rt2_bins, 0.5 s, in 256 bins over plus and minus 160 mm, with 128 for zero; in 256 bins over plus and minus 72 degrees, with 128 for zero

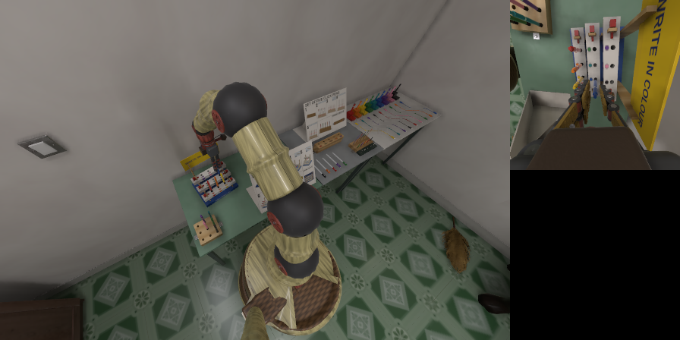R 616 4 213, -1 -1 -100, 100 5 -1, 20. Camera 38 150 969, 46 -33 -82, -58 -82 0

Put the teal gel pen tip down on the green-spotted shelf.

0 110 143 160 128 128 128 217
